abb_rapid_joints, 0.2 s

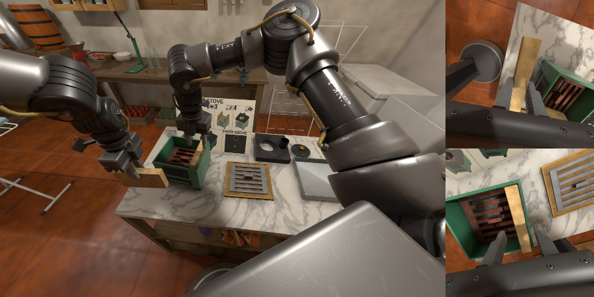R joints 115 10 -115 90 -69 25 25, 550 -97 231, 0 0 -100, -58 -82 0, 50. L joints 128 11 -127 110 -51 26 71, 484 115 245, 0 0 -100, 90 -43 0, 24. Torso joints 778. Base. Head -22 46. Camera 125 -29 636, 64 -27 -72, -38 -92 0
T_ROB_R: MoveAbsJ [114.8,9.6,-114.9,89.8,-69.5,24.8,24.6], vmax, fine, tool0;
T_ROB_R: g_MoveTo 49.8;
T_ROB_L: MoveAbsJ [128.2,10.7,-127.0,110.2,-50.8,25.9,71.0], vmax, fine, tool0;
T_ROB_L: g_MoveTo 23.7;
Set_torso [778.3];
Set_base [0.0,0.0,0.0];
Set_head [-22.5,45.9];

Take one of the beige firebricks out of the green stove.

T_ROB_R: MoveAbsJ [114.7,9.7,-114.9,89.8,-69.3,24.7,24.7], vmax, fine, tool0;
T_ROB_L: MoveAbsJ [121.6,11.8,-126.5,112.7,-51.7,17.9,67.9], vmax, fine, tool0;
T_ROB_L: g_MoveTo 0.0;
Set_torso [779.2];
Set_base [0.1,0.0,0.0];
Set_head [-22.4,45.9];
